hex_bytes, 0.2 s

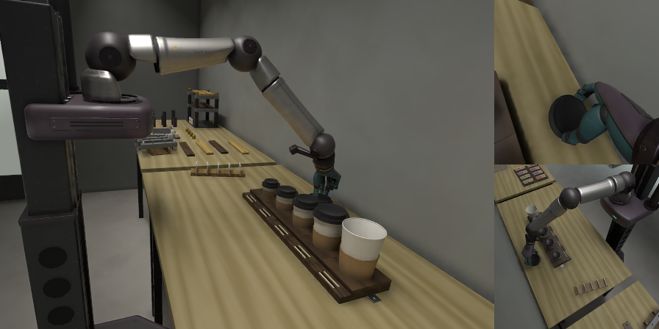R 289 410 979, 0 100 0, 54 0 84, 77, tips 15 1 125, 24 92 125, 6 93 125, -10 40 59, -22 40 54. Base. Camera 448, 2 30 95, 100 -7 0

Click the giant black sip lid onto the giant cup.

7256B16A97F87E67E559B8007D97F67F681380080082280480180D8077FB80C7FF800800800
